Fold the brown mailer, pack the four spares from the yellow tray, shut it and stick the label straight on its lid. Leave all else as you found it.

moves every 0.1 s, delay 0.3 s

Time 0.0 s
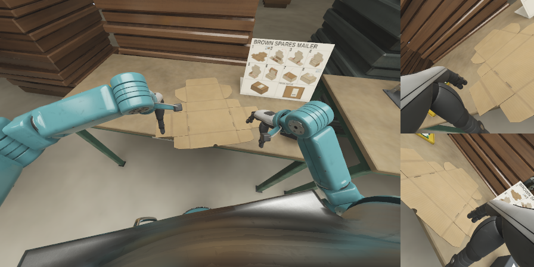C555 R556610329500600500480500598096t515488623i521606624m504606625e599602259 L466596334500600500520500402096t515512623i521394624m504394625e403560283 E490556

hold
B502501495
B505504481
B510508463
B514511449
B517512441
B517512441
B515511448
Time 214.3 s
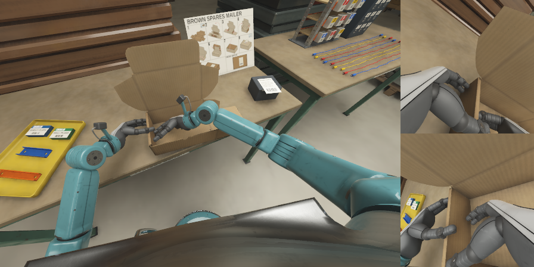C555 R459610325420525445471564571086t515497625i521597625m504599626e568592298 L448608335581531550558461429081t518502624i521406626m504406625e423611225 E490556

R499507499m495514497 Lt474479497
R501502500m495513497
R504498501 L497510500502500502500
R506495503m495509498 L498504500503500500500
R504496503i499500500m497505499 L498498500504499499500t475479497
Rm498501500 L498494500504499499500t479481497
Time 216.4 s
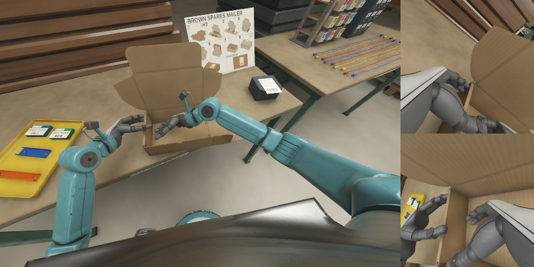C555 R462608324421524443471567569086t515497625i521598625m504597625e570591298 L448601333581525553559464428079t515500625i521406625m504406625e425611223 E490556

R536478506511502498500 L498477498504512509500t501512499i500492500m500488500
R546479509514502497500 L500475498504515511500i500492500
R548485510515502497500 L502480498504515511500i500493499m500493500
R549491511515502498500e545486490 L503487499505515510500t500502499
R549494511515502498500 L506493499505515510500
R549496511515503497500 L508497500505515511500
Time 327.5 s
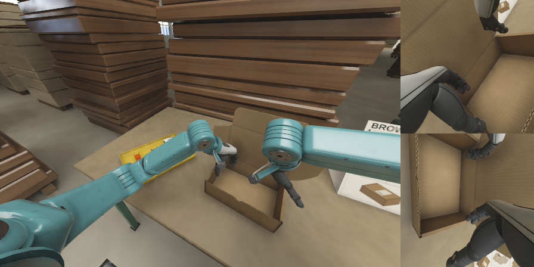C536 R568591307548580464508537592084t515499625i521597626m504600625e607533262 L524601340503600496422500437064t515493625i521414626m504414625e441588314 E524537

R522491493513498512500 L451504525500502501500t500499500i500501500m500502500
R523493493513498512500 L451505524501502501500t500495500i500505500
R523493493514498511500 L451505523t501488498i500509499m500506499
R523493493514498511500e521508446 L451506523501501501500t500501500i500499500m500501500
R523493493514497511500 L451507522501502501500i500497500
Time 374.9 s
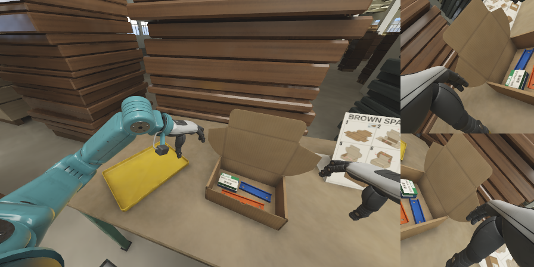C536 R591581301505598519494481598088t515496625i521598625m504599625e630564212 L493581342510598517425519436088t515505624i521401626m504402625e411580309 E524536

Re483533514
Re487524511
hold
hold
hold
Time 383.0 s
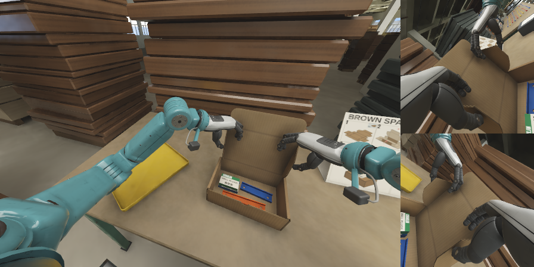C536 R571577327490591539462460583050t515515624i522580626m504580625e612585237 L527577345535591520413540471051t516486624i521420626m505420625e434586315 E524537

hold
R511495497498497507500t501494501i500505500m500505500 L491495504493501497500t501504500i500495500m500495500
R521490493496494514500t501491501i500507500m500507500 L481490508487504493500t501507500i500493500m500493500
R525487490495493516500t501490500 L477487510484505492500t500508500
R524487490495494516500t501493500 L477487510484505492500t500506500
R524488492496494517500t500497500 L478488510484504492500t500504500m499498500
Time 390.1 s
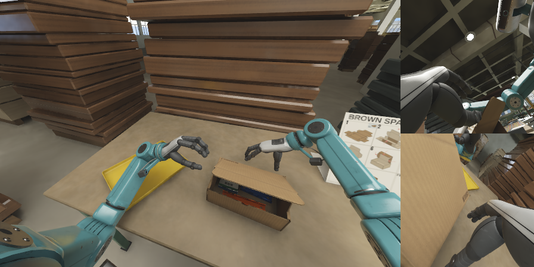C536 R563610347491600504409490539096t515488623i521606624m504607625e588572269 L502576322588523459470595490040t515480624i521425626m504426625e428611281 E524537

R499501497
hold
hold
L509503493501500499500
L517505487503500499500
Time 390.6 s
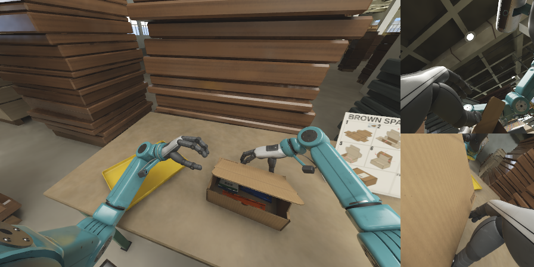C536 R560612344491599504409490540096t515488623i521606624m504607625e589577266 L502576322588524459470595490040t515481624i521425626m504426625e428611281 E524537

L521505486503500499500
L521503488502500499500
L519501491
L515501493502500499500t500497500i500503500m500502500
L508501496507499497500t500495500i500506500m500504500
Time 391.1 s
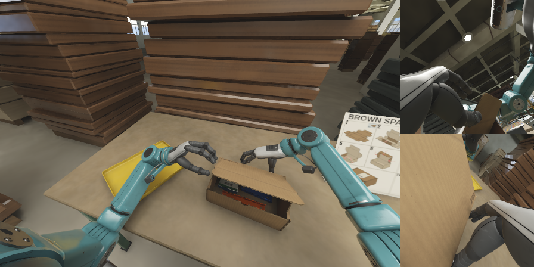C536 R560612344491599504409490540096t515488623i521606624m504607625e589577266 L510578317588523460471596493040t515481624i521425626m504426625e433614278 E524537

Ri501499500 L502501498513499495500t500495500
L499500499516500494500t500496500i500504500m500504501
L499500499516500493500m500500501
Ri501501500 L500501499516500493500t501490498i500507498m500503499
L500501499516500493500t500499500i500502500m500501500
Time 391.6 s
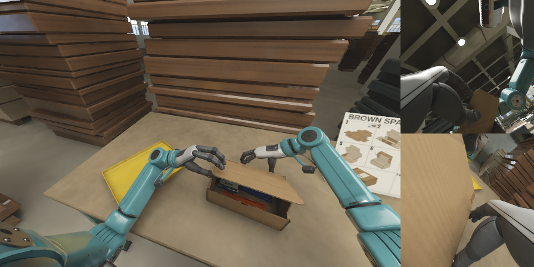C536 R560612344491599504409490540096t515488623i521604624m504607625e589577266 L514579315590524464477597509031t515476624i521431626m504430625e437614278 E524537

L499501499516500494500t500493499i500505499m500504499
L499501499516500494500t499504501i500497501m500501501e502497507
L500501499516500494500
L500501499516501493500i500496501
L499502499516501494500t499503500
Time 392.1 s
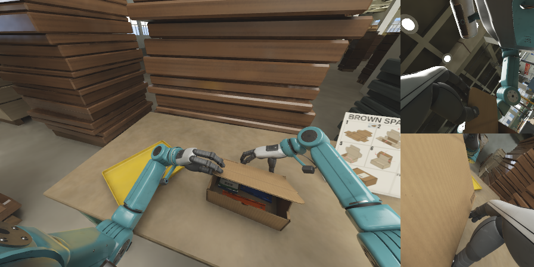C536 R560612344491599504409490540096t515488623i521606624m504607625e589577266 L514579315593523471489592537021t516470624i521436625m504433625e440614281 E524537

L499503498516502495500
L500503498517502495500i500499500
L500503499517502494500
L500503499517502494500
L500503499517502495500t495500500
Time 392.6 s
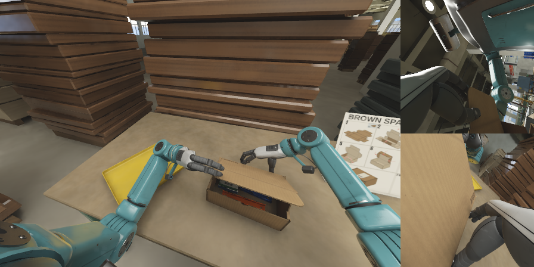C536 R560613344491599504409490540096t515488623i521606624m504607625e589577266 L514580314595521476499578563028t517475624i521431626m504432626e443612285 E524537

Ri500500499 L500504499517502496500i501501499
L500504500517502497500t492500500e494494511
L500504500518502497500t491500500e488492514
L500504500518502497500t490500500i502502500e490493513
Ri501504499 L500504500518502497500t489499499e491493511
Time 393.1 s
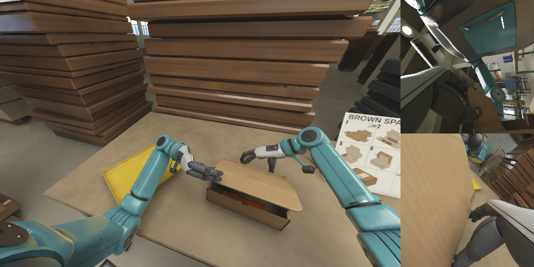C536 R560612344491599504409490540096t515488623i521604625m504607625e589577266 L514582314596520479507555583029t520475625i520430625m504432626e443610289 E524537

Ri501505498 L500504500518502497500t488499499i502503500e489492511
L500503500517502497500t487498499i502503500e491492510
Ri502505498 L501503501515502498500t487498499i502503500e491492509
L501503502515501498500t488498498e489491510
Ri502506498 L500504502515501498500t489498498i502503499
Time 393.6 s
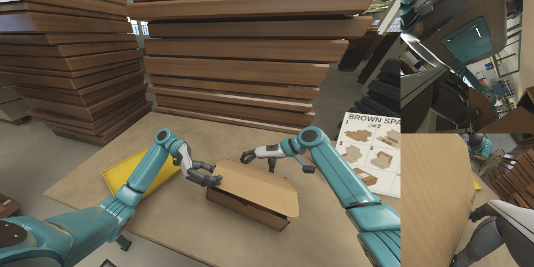C536 R560612344491599504409490540096t515488623i520604625m504607625e589577266 L514584314596520482512527595029t518476625i521431625m504432626e437607294 E524537

L500503502514501498500t490498498
Ri501505498 L501503502514500498500m500499499
L501504502515500497500i501503500
L501505502516500497500t492498499m500499500
Ri500501500 L501505502517500497500i500503500
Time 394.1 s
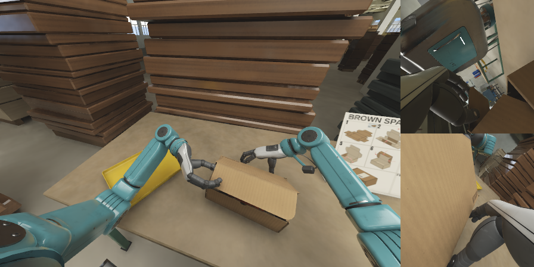C536 R560613344491599504409490540096t515488623i522608623m504607625e589577266 L514586315597521486514503599028t514475624i522431625m504432626e434604297 E524537

Ri500501500 L501505502517500497500
L500505502516500496500t493498499
Ri500498501 L500505502515499496500t494498499
Ri500498501 L501504501510499498500
L501501500503500500500t494500499i501500499m500498500
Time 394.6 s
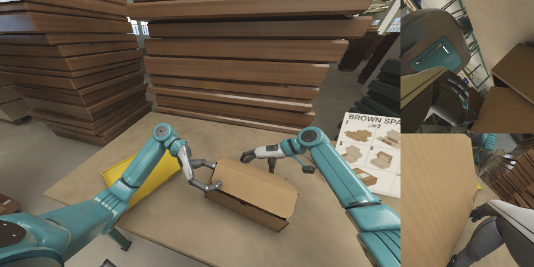C536 R560612344491599504409490540096t515488623i522608623m504607625e589577266 L515589317598518491513474596029t513475624i521432626m504431626e433604296 E524537

Ri500499500 L500499500495500502500t494501499
L500497500488500504500t495501499
L500496499485500505500i501500500
L500496498485500506500t496501500
Ri500504498 L500497499484500505500i501499500
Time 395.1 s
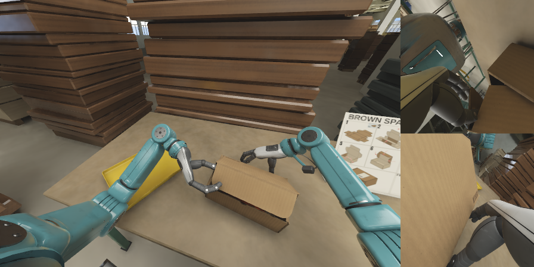C536 R560613344491599504409490540096t515488623i521603625m504607625e589577266 L515590317598518492513476596031t513476624i521431625m504429626e433604296 E524537

L500497499484500505500
L500496499484500505500t497500500i500499500
L500496499484500505500t499500500
L499497499484500505500
L499498499484500505500t501500500
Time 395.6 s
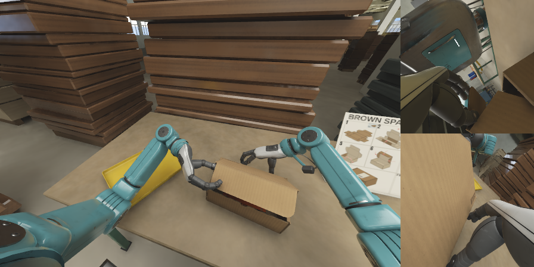C536 R560612344491599504409490539096t515488623i521602626m504607625e589577266 L514588316596523485513507599033t511477624i522430625m504429626e435604297 E524537

L500498499484500505500t503500500
L499497500484500505500t504502500i500497501m500497500
L495497502484500506500t503504500i500495501m500496500
L489497505484501508500i500495500
L486498507484501509500i500496500
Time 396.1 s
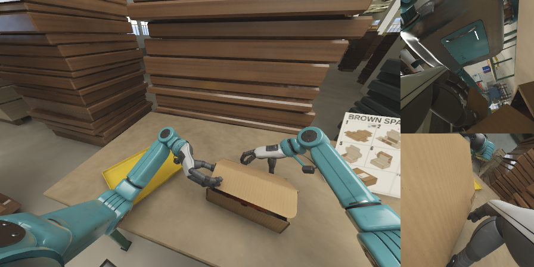C536 R560613344491599504409490540096t515488623i521602626m504607625e589577266 L514586315594526478511538592034t513478624i521429625m504429626e436604297 E524537

L486498507484501509500i500499500e490495504
L488497506483501509500i500501500e490495504
L489497506485501509500
L494498504491500505500
L498499501497500502500
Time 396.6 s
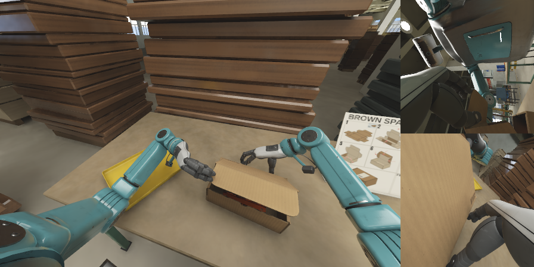C536 R560612344491599504409490540096t515488623i521602626m504607625e589577266 L507585318589532467505565576042t515481624i521424626m504425626e432603298 E524537

hold
hold
hold
L499498502495497504500t500503500i500498500m500497500
L498495503490494509500t500508500i500492500m500492500
L500493503489491512500t500514500i500487500m500486500
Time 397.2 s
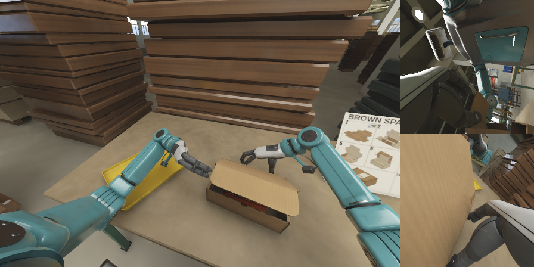C536 R560612344491599504409490540096t515488623i521602626m504607625e589577266 L505585319587534464501571570041t515481624i521425626m504425626e431602298 E524537

L503493503491489512500t500517500i500483500m500483500
L506493502492488512500t501518500i500485500m500482499
L507492502493487512500t501515500i500486500m500482500
L507492502493487512500t500513498i500491499
L507492502493488512500i500492499m500493500
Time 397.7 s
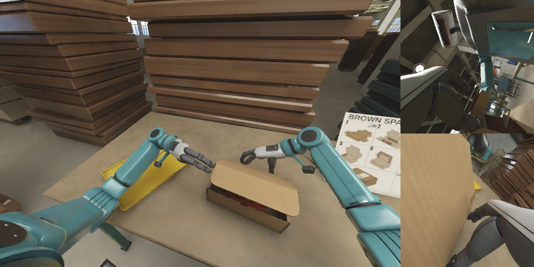C536 R560612344491599504409490540096t515488623i521602626m504607625e589577266 L506582320585544470479580557072t515496624i521409626m504409626e424601296 E524537

L507492502493488512500t500504499
L507492502494487512500
L507492502494487512500
L507492502493488512500
L507492502493488511500e486480511
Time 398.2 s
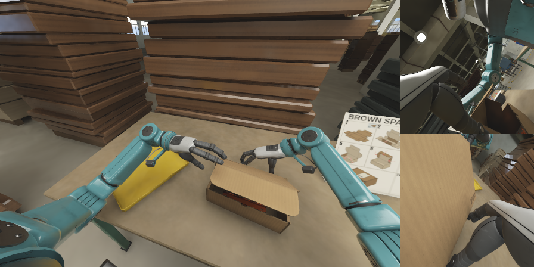C536 R560612344491599504409490540096t515488623i521602626m504607625e589577266 L510578322579559483450578538096t515512623i522396624m504394626e416597297 E524537

L508493502493488511500
L508492502493487512500
L508492502493487512500
L508492502493488512500
L508493501493488512500
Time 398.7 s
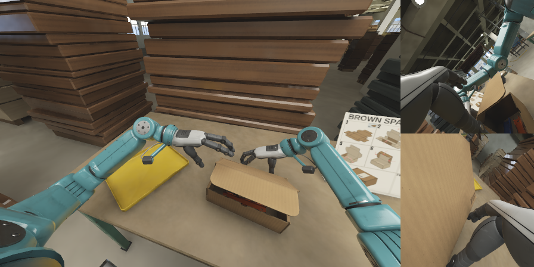C536 R560612344491599504409490540096t515488623i521602626m504607625e589577266 L513575323567574491427567514096t515512623i522395624m504394626e409587303 E524537

L509495500493487512500
L511496499493487512500
L512496499493488512500
L513497498493488512500
L514498497493487512500
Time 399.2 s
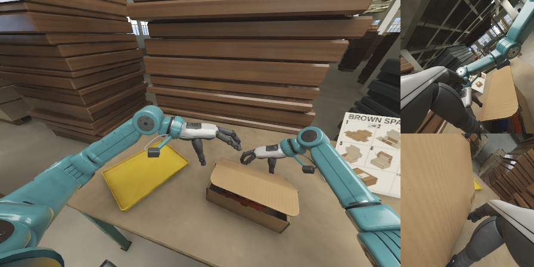C536 R560612344491599504409490540096t515488623i521602626m504607625e589577266 L517572324550586495414549488096t515512623i522395624m504394626e413577312 E524537

L514498496493487512500
L515499495493487512500
L516501495493487512500
L516501495493488512500
L516501494493488512500
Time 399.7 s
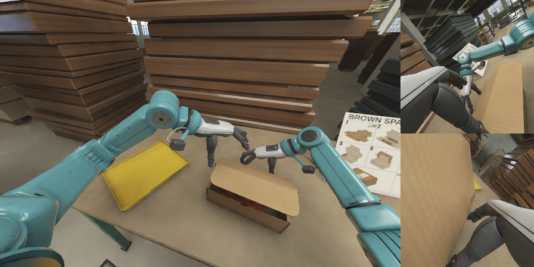C536 R560612344491599504409490540096t515488623i521602626m504607625e589577266 L524571323531595492411526463096t515512623i522395624m504394626e428572321 E524537

L515501494494488512500
L515501495494487512500
L516501495494487512500
L516501495493488512500e533479503
L516502495493488512500e529474502
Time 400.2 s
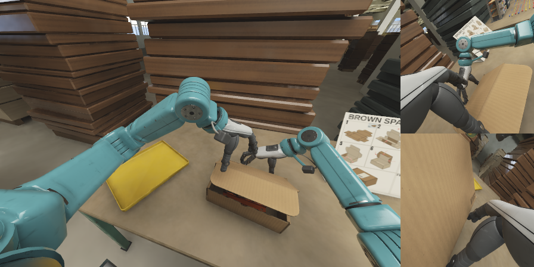C536 R560612344491599504409490540096t515488623i521602626m504607625e589577266 L531572320512598485419501441096t515512623i522395624m504394626e447564326 E524537

L515504495494488512500e527473500
L515509495494488512500e525478498
L514516496494489511500e521484497
L509520498496493507500e509490499
L504519499
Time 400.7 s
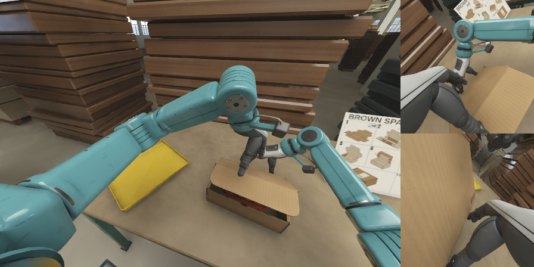C536 R560612344491599504409490540096t515488623i521602626m504607625e589577266 L539574317495596473438476426096t515512623i522395624m504394626e463552327 E524537

L500512500
hold
hold
hold
hold
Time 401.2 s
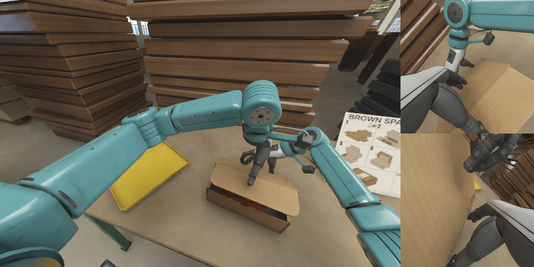C536 R560612344491599504409490539096t515488623i521602626m504607625e589577266 L542582316490594467447467422096t515512623i522395624m504394626e465551326 E524537

L495498488505501497500
L490496478510502493500
L488500476513502491500
L490506481514501490500
L493512486515501490500
L494515489514500490500
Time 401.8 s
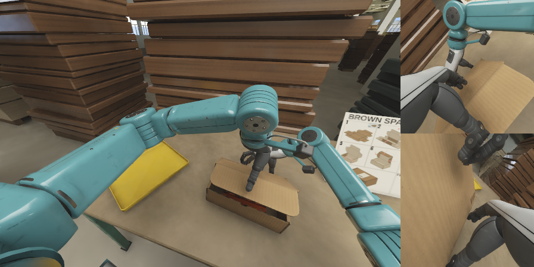C536 R560612344491599504409490540096t515488623i521602626m504607625e589577266 L540581310495597477443479420096t515512623i522395624m504394626e462552327 E524537

L496518492513500490500
L497520495512500491500
L499519499513501491500i499500500
L501516502514502490500e493510499
L503513504513505490500e490507500
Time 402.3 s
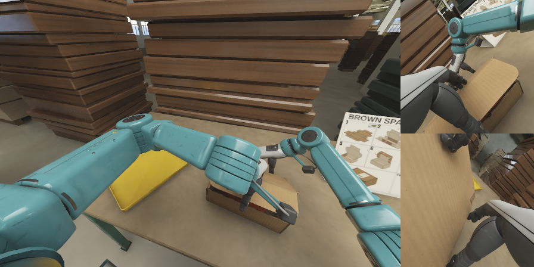C536 R560612344491599504409490540096t515488623i521602626m504607625e589577266 L537588305514599504442511419096t515512623i522394624m504394625e459558327 E524537

L505510505511508492500i500501500e486505500
L508507508507511496500e484499502
L511503509503513501500
R500500500499500500500i501505498 L511501511499511505500t499497501i500503501
Ri502506498 L510499512496508508500
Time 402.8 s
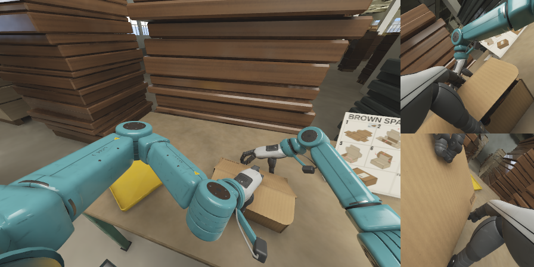C536 R560612344491599504409490540096t515488623i521602626m504607625e589577266 L539595307531592523439538430096t516514622i521394624m504394625e453561327 E524537

Ri502507498 L510499512494506509500t497493502i501507502
Ri502507497 L510499512493505509500i501510503
Ri503507497 L509500511494506509500t496491503i501513504
Ri503505498 L509502509495507509500t495489503i502516505
Ri503503499 L509502509495507509500t495488504i502517505m501501500
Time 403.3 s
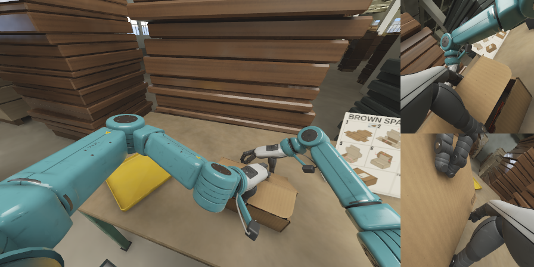C536 R560612344491600504409490540096t515488623i520605625m504607625e589576266 L544594312525596515426529440096t518518621i520391622m504393625e451554328 E524537

Ri502501500 L509501509495507510500t495489503i501514503
L509500510495506510500t496490503
L508503510495505509500i500503501m500499500
Ri502500500 L505508506t495491502i500501500
Ri502499500 L501513502500501500500t495490502i501501500e499502500
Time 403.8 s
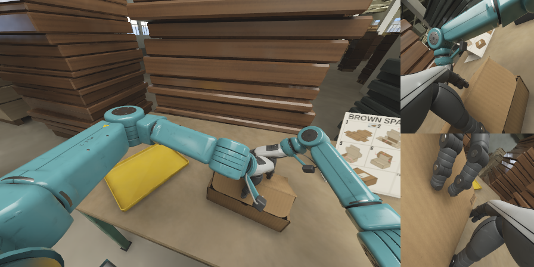C536 R560612344491600504409490540096t515488623i521608623m504607625e589576266 L548594316511599505416512446096t516513623i521407627m505394625e454549329 E524537

L499517499t494491502i501501500e498507500
Ri503499500 L498518498500501500500i501501500
L498519498500501501500t493491502i501501500
Ri504498501 L497518497500500501500i502503501
Ri504497501 L498514499t492490502
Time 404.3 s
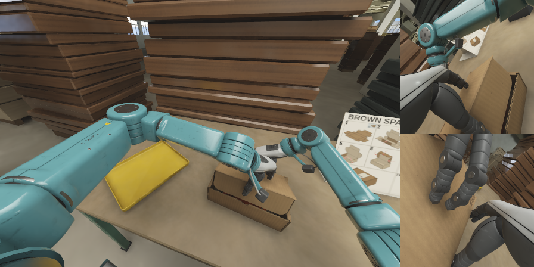C536 R560612345491600504409490541096t515488623i520607623m504607625e589576267 L549598317509599504415510449096t517513623i520404626m505393625e454550329 E524537

Ri504495502 Li503506502
Ri504493502
Ri504492502 L501506502i503508502
Ri504491503 Lt492492501i503507501
Ri504491503
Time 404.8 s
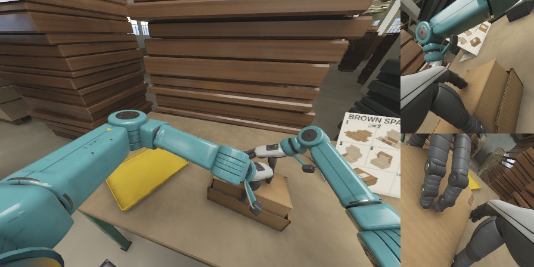C536 R560612345491599504409490541096t515488623i520604624m504607625e589576267 L548601315513599507416515448096t516511623i520401626m505393625e453554328 E524537

Ri503490503
Ri503489502 Lt492492501i502509502
Li502510503
Ri503491502
Ri503494501 Li502508502
Li502507501
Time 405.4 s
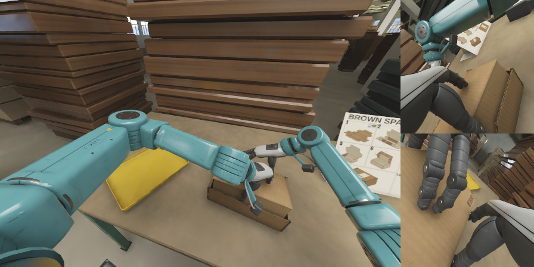C536 R560611345490599504409489541096t515487623i521597626m504607625e589576267 L548601315513599506416514448096t515512623i521402626m505393625e454554328 E524537

Ri503494501 Lt493490502i503505501
Li503504501
Li503504501
Lt493490501i502504500
Lt493491501i502503500
Lt493492501
Lt493493500
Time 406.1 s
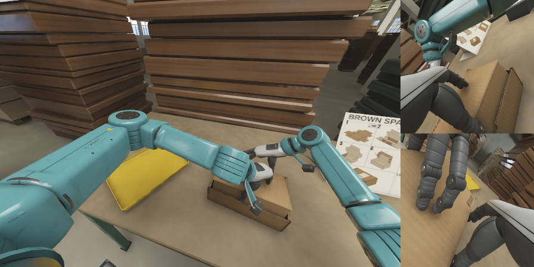C536 R560611345490599504409489541096t515488623i521595626m504607625e589576267 L548602315512599506416514448096t515512623i521402626m505393625e454554328 E524537

Lt493495500i502504501
Li501505502
Li501506502
Li501507502
hold
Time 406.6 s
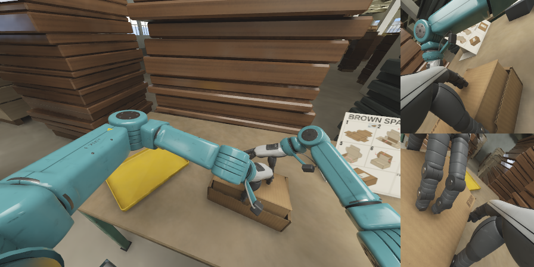C536 R560611345490599504409489541096t515488623i521595626m504607625e589576267 L548602315512599506416513448096t515511623i521401626m505393625e454554328 E524537

Ri504495501 Li501506501
hold
Li501505501
hold
Li501506501
hold
Ri503496501
Li500507502
Li500508502
Ri502495501
Li501506501
Ri502496501
Li501505501
hold
Lt494496500i501506501
Ri503496501
Ri503497500 Lt495496500
hold
Ri502496501 Lt496496500
Ri502495502
Lt496496500i501506502
Ri502496501 Lt496496500i500507502
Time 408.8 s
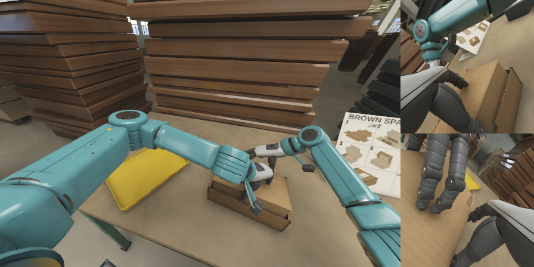C536 R560611345490599504409489541096t515488623i521595626m504607625e589576267 L548602315512599506415513448096t516511622i521402626m505393625e454553328 E524537

Ri503498500
Ri503500499 Li500506501
Ri503501499 Li500505501
Ri502499500 Li500504500
Ri502499501 Li500503500
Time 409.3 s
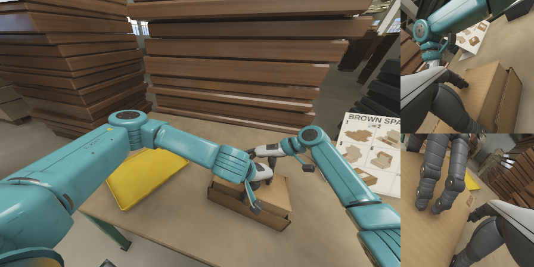C536 R560611345490599504409489541096t515488623i521595627m504607625e589576267 L548602315512599506415513449096t517511622i521403627m505393625e454553328 E524537

Ri502498501
Li500505501
Ri502499500 Li500506502
Ri502500500
Ri502501500 Li500505501
Li500503500
Lt495496500i501502500
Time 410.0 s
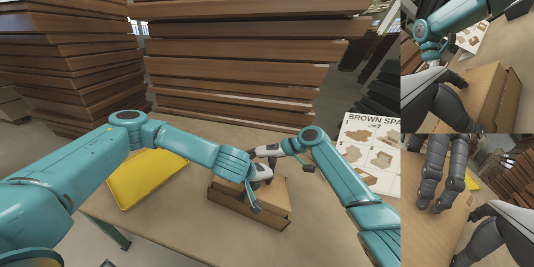C536 R560612345490599504409489541096t515488623i521596626m504607625e589576267 L548602315511599505415512449096t517511622i521403627m505393625e454553328 E524537

Ri503500500 Li501502500
Ri503499500
hold
Ri502499501 Li500503501
Ri502498501 Lt494496501
Ri502499500 Li500504501
Ri503500499
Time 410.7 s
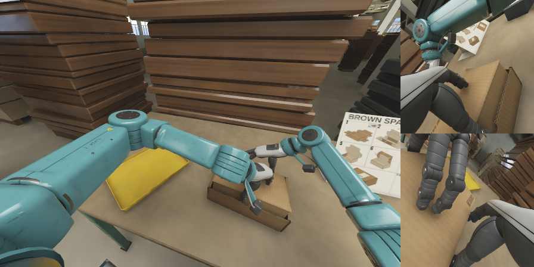C536 R560612345490599504409490541096t515488623i521596626m504607625e589576267 L548602315511599505415512449096t517511622i521402626m505393625e454553328 E524537

Ri503502499
Ri502500500
Ri502499501 Lt494495500
Ri502498501
Li500504501
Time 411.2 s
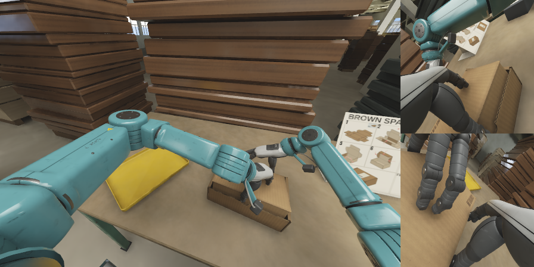C536 R560612345490599504409490541096t515488623i521597626m504607625e589576267 L548602315511599505415512449096t517512622i521403626m505393625e454553328 E524537

Ri503499500
Ri503500500
Ri503501499 Li500505501
hold
Ri502501500
Ri502501500
Ri502500501
Ri502499500
Ri502498500
Ri502498500
hold
Ri502499501
Ri502498501
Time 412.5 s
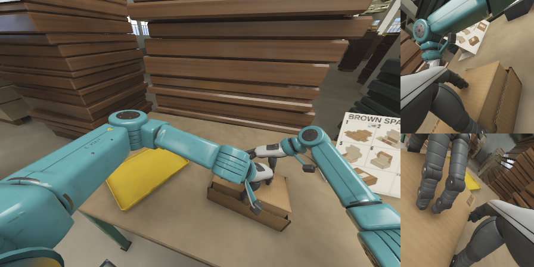C536 R560612345490599504409490541096t515488623i521596626m504607625e589576267 L548602315511599505415512449096t517512622i521403626m505393625e454553328 E524537

Li500504501
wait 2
Li500503501
Li500503500
Li500502500
hold
Li500504501
Li500505502
hold
Li501503500
Ri503499500 Li501502500
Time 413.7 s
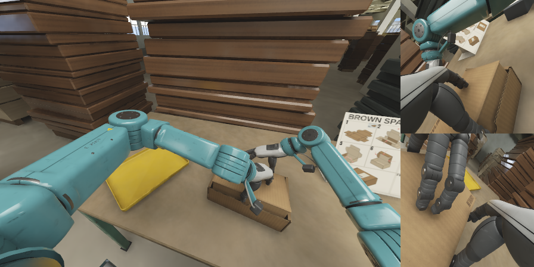C536 R560612345490599504409489541096t515488623i521596626m504607625e589576267 L548602315511599505415512449096t517511622i521402626m505393625e454553328 E524537

Li501499499
Li501497499
Li501495498
Li501494498
Li501492497
Ri502499501 Li501491497
Li501491497
Ri502498501 Li501492497
Li501493497
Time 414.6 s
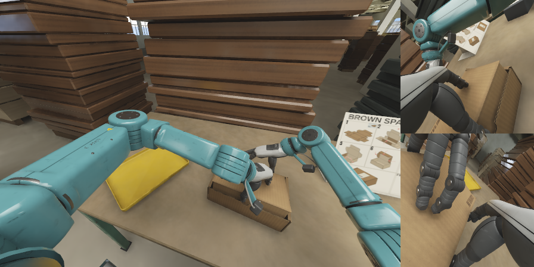C536 R560612345490599504409489541096t515488623i521596626m504607625e589576267 L548602315511599505415512448096t517511622i521400626m505393625e454553328 E524537

Ri502498500
Li501494498
Ri502499500
Ri502498501
Li500501500m499501500
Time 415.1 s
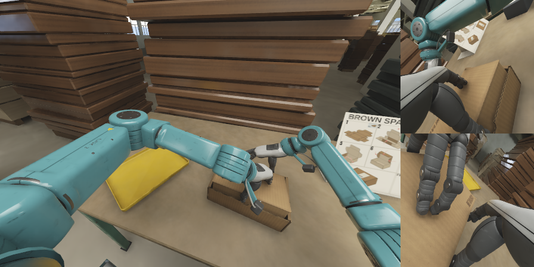C536 R560612345490599504409489541096t515488623i521596626m504607625e589576267 L548603315510599505415511448096t517511622i521394624m505393625e454553328 E524537

Li499503501
Ri502500500 Li499503501
hold
Ri502501499
Ri502501499
